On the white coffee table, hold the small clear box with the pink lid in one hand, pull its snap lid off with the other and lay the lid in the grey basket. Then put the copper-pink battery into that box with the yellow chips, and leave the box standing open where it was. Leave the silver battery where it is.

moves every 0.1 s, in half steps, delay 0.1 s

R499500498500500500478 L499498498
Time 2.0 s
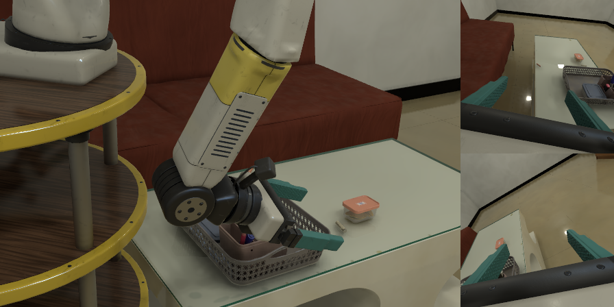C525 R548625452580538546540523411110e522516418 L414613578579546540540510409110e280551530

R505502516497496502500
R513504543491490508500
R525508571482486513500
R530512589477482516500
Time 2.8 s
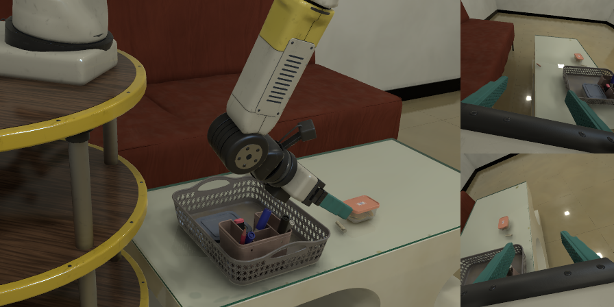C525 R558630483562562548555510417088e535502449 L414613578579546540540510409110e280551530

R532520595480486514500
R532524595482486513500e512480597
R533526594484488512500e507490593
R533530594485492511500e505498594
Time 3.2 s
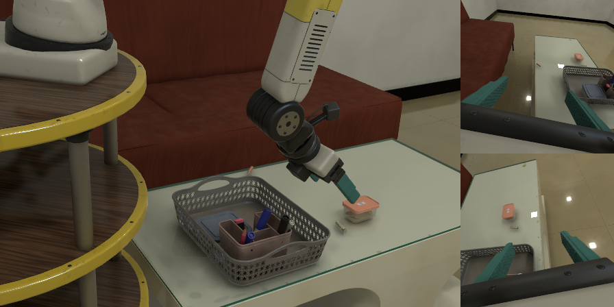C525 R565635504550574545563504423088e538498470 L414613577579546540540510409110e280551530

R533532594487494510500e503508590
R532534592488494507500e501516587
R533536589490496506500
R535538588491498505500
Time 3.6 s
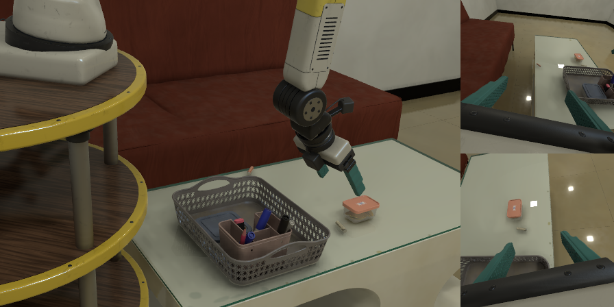C525 R572643525544580540566501425088e538501489 L414613578579546540540510409110e280551530

R534542587493500504500e488538604
R534544587495502503500e478546619
R534546587498504501500e470554621
R534548584500506500500e465562612
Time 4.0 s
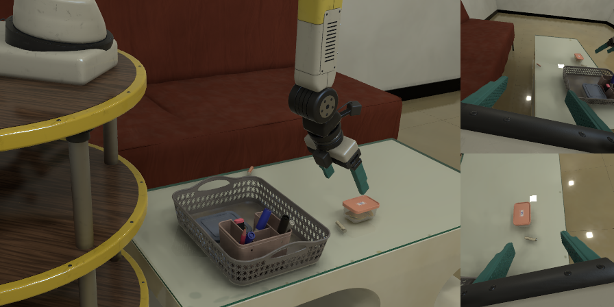C525 R579654544542583537566501425088e534511512 L414613578579546540540510409110e280551530

R534550584499508498500e460570604
R535552581501508497500e454578593
R529546571501508497500e456574576
R522534554501506497500e464560553
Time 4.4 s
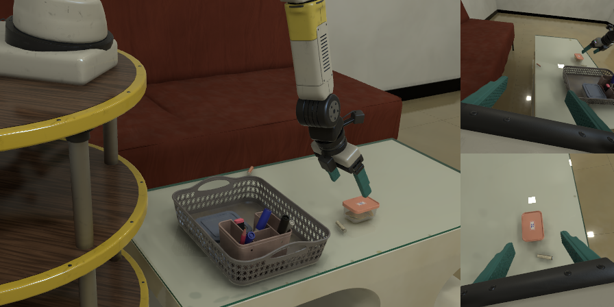C525 R586665562544583535562500421088e525527530 L414613578579546540540510409110e280551530

R514518533e477540532
R506506510e487518514
R502500499e496506505
Re498504501
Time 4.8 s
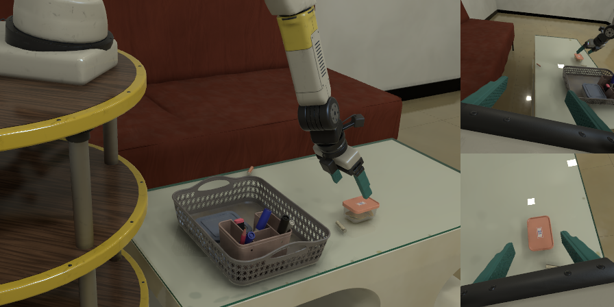C525 R588668567545582535561500421088e522531534 L414613577579546540540510409110e280551530

hold
hold
hold
R500496496
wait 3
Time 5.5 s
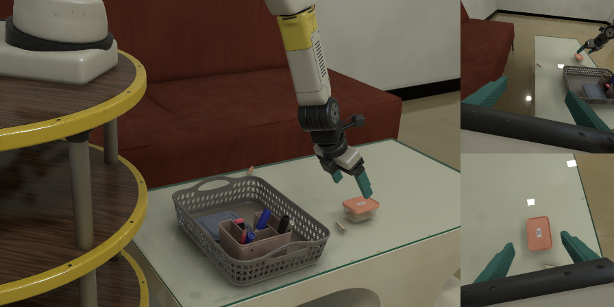C525 R588667566545582535561500421088e523531534 L414613578579546540540510409110e280551530

R513518506500506500500e488532511
R527538515500512500500e478562517
R532552519500512500500e476582511
R533552518502510499500e482586497
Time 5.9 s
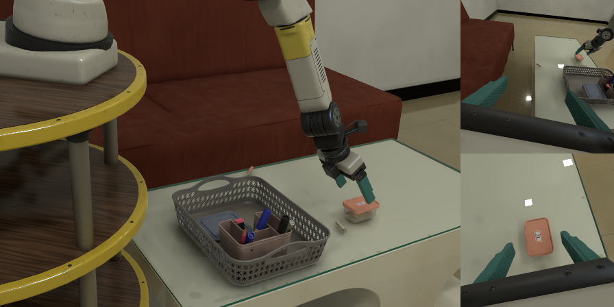C525 R593675569547582532556500417088e519542536 L414613578579546540540510409110e280551530

R527542515
R519528510499502498500
R510514506
R503504501
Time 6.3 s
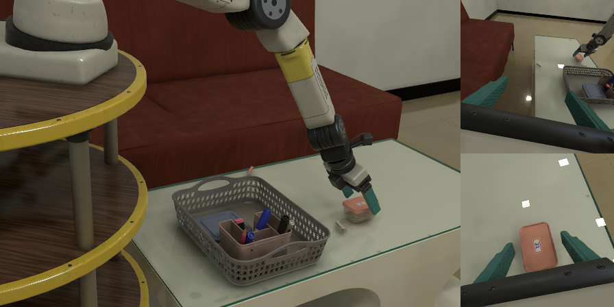C525 R598682572548582530554500416088e519553532 L414613577579546540540510409110e280551530

hold
R499498498502500499460
R499498498502500499460
R499498498500500500460
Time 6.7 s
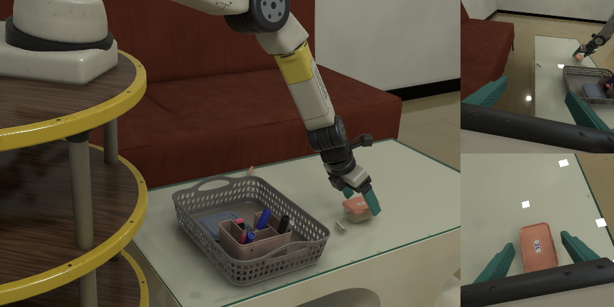C525 R598682572549582531554500416088e518553532 L414613578579546540540510409110e280551530

hold
R499498498500500500460
R499498498500500500479
hold
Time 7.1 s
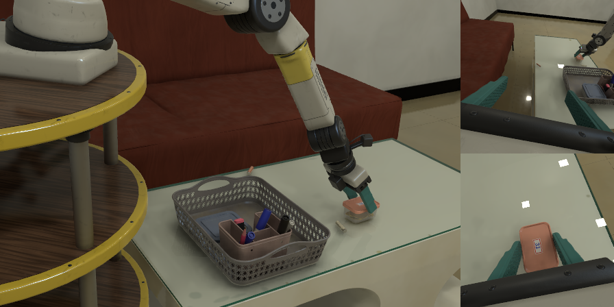C525 R598682572549582531554500416059e519553532 L414613578579546540540510409110e280551530

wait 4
R498498501
hold
hold
hold
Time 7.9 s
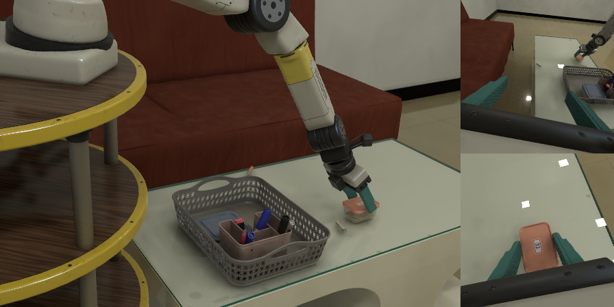C525 R598682572549582531553500416059e518553532 L414613578579546540540510409110e280551530

R494472501
R486448508500496500500
R460444527500488500500
R431458544500480500500
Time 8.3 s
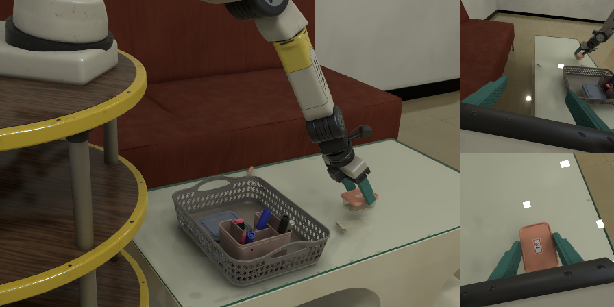C525 R593674574547582533557500418059e517543538 L414613577579546540540510409110e280551530

R414470559500476500500
R409476562500474500500 L502502499
R407478563500474500500 L514514501499504498500
R405480564500472500500 L530528504500506496500
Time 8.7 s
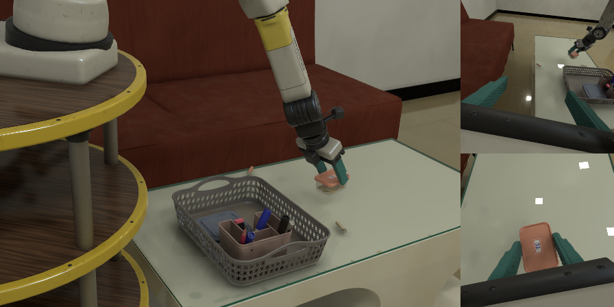C525 R574668587541582541571500430059e508534550 L415614578580546538539509408110e281552531

R404480562501472502500 L546542508500510496500
R405478559501472502500 L558552508499512494500
R401480557500472500500 L562556508499512494500
R398482552500472500500 L564556507499512494500
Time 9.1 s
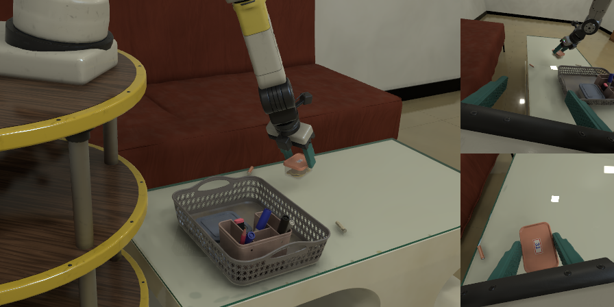C525 R553664601531582549585500447059e497528558 L427625580585542531531507405110e290564538

R395484542500472500500 L562558508497514495500
R392484530501472502500 L563558510497514495500
R388486514501472502500 L563556510499512494500
R387490500500472500500 L562556508499512494500
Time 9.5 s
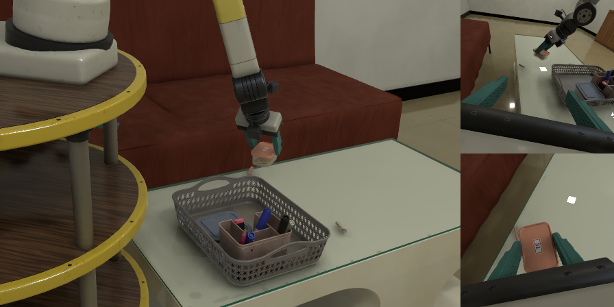C525 R529661607520582554594500466059e486522565 L441638582590538522522504403110e303575547

R386494487500472500500 L561556509499512494500
R392494477500474500500 L561554509499512494500
R412496472501480502500 L550546506499510494500
R434500473499486503500 L539536503498508497500
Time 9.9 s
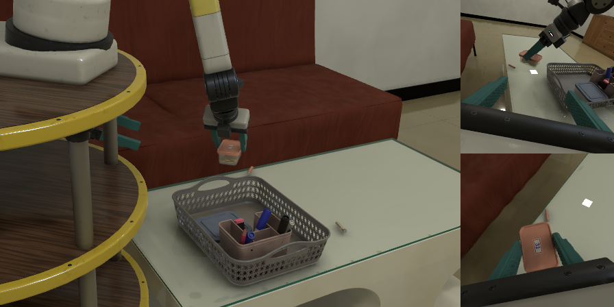C525 R507660603510582557599499483059e475520569 L454650585593534513513502401110e317585552

R445500472498488501500 L534530503499506498500e548506532
R438500469500486500500 L537534504498508497500e559494547
R421502458500484500500 L546544508499510494500e582490559
R414502455500482500500 L551546508500510496500e593490557
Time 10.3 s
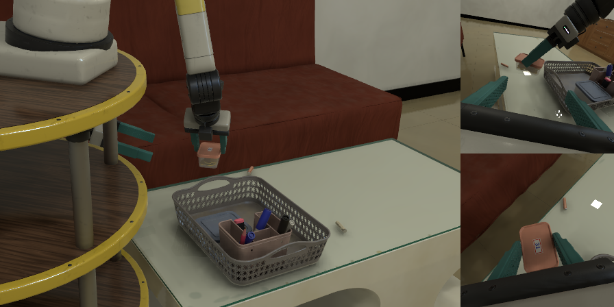C525 R490660594503582557600500496059e469520571 L464659586595530505505500400110e330585561

R427500461501484502500 L542536508501506497500e582492543
R449500472501490502500 L527522503499504498500e557494527
R475500484500494500500 L513510502e530498513
L502502499500500500500e509500504
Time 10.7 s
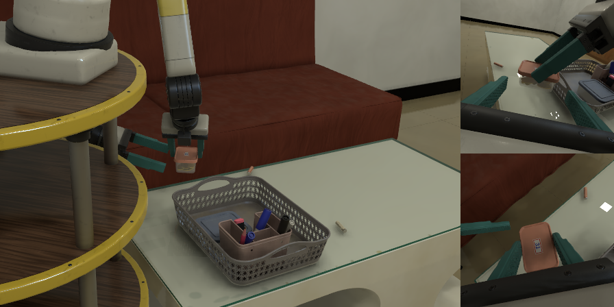C525 R481660589499582557600500502059e463522573 L469664587596529502502500400110e343583568

hold
R500498500
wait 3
L499498498
hold
hold
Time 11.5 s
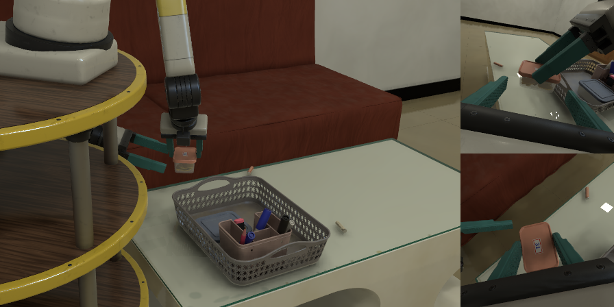C525 R481660589499582557600500503059e463522573 L469664587596529502502500400110e342583568

L521502497499500491500e544496516
L542506497500500484500e588492528
L555510499501500481500e620490528
L554508501501498481500e636488521
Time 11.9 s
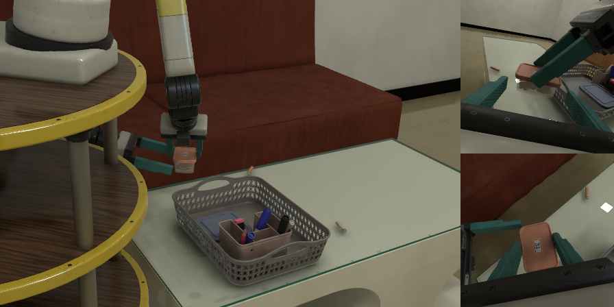C525 R481660589499582557600500503059e463522573 L478665587598518502502499400110e358582572

L547504501502498487500e616488509
L533502502e579492501
L518502499502498499500e540498498
L506500499
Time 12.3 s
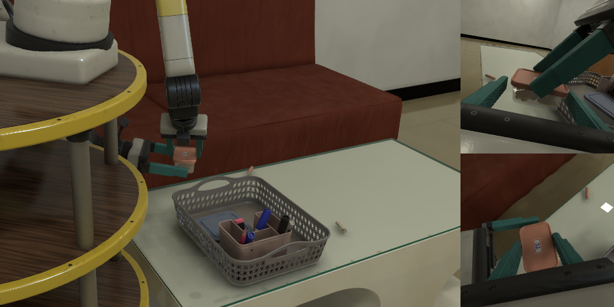C525 R481660589499582557600500503059e463522573 L484666588599514503503500400110e376580574

L499498498500500500500
L499498498500500500460
L499498498500500500460
L499498498500500500460
hold
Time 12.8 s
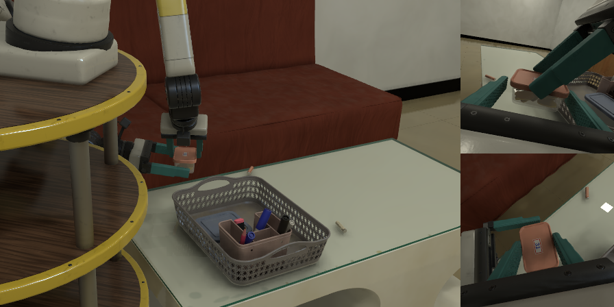C525 R481660589499582557600500503059e463522573 L484666588599514503503500400110e376579574

hold
L499500498500500500469
hold
hold
hold
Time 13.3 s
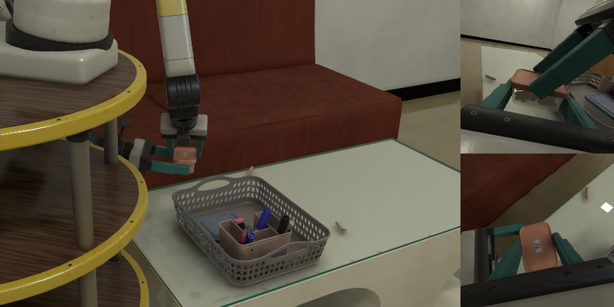C525 R481660589499582557600500503059e463522573 L484666588599514503503500400080e376580574

hold
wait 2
R499484498
R502470496
R515460487500502500500
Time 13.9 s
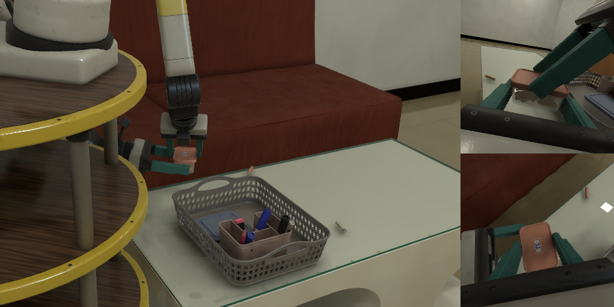C525 R481658589499582557600500503059e463519573 L484666587599514503503500400080e376580574

R534460476500506500500
R558478457501514502500
R577502442501522502500
R588516436502526499500
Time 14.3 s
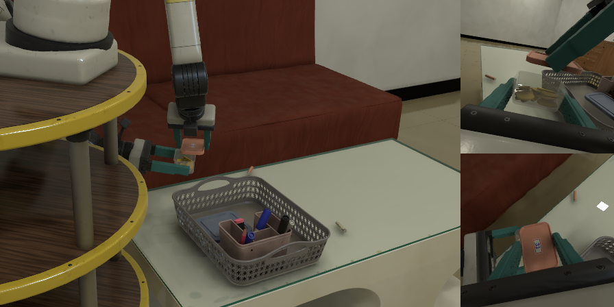C525 R490653582503582557600501495059e473516570 L484666587599514503503500400080e376580574

R589522435501528497500
R588524436500528500500
R583522440500528500500
R568518449500522500500
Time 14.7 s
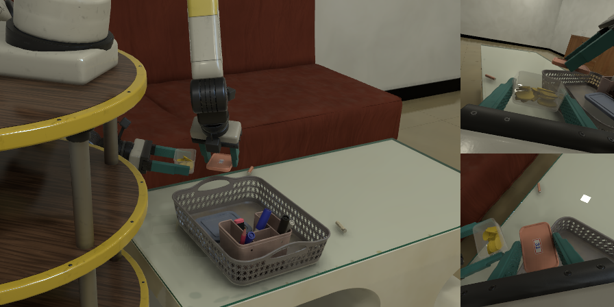C525 R510658569514582556597501474059e487523564 L484666588599514503503500400080e376580574

R550512462499516498500e528520484
R527506480499510498500e510512494
Re500504500
R498498497
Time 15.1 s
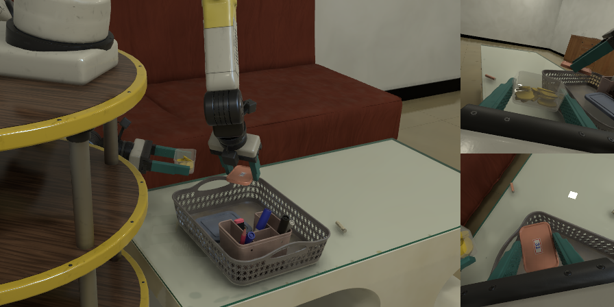C525 R519660563521582554593500464059e491526562 L484666588599514503503500400080e376580574

hold
R499502498
R498526501
R498552501
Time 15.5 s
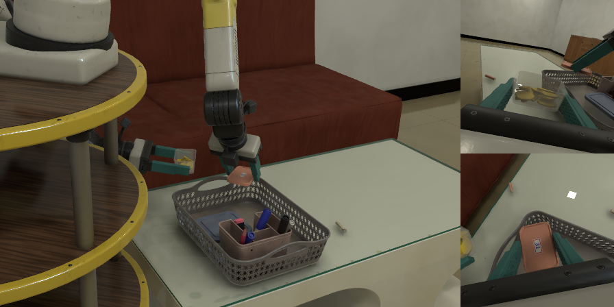C525 R519661562521582554593500464059e492528562 L484666587599514503503500400080e376580574

R500576500
R499590498e499588487
R498580497e495578487
R499560498500500500500e496558489
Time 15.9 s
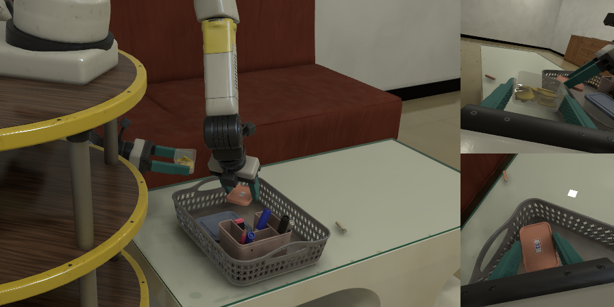C525 R519679562520582554594500465059e492545559 L484666587599514503503500400080e376580574

R499542498
R499528498500500500510
R499514498
hold
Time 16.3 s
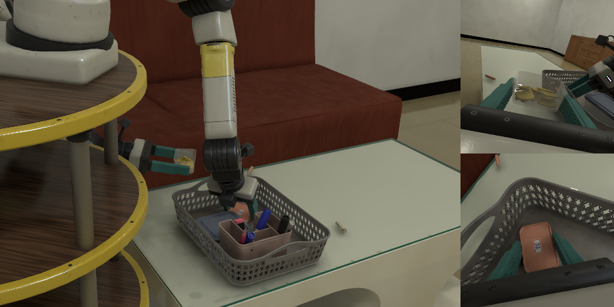C525 R519687562520582554594500465059e492551557 L484666588599514503503500400080e376580574

hold
R498498501
hold
hold
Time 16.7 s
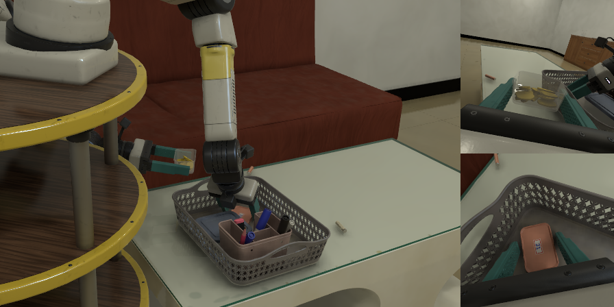C525 R519688562520582554594500465069e492551557 L484666588599514503503500400080e376580574

hold
R499470498
R499438498
R500412500
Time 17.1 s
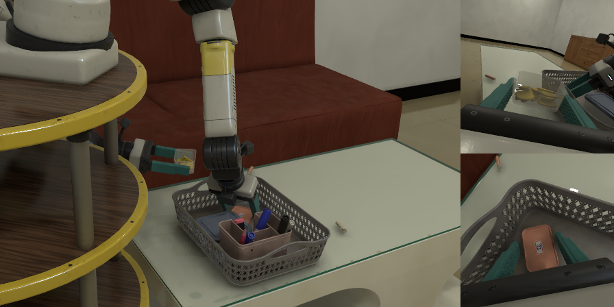C525 R519681562520582554593500464069e492545559 L484666588599514503503500400080e376580574

R502400503e495412519
R502402520500498500500
R502414543500498500469
R507444572502496499500
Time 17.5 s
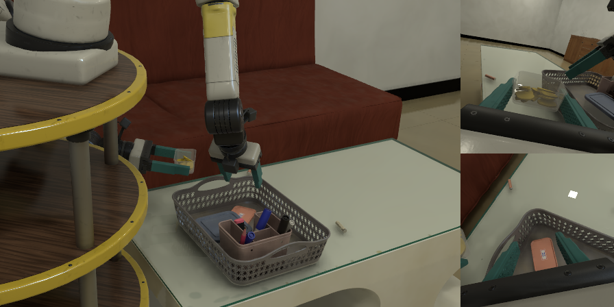C525 R520661567520582554594500465069e490525563 L484666587599514503503500400080e376580574

R508474594
R509494603502496499500
R510500605502496499500e476496511
R508506606502496499500e478506510
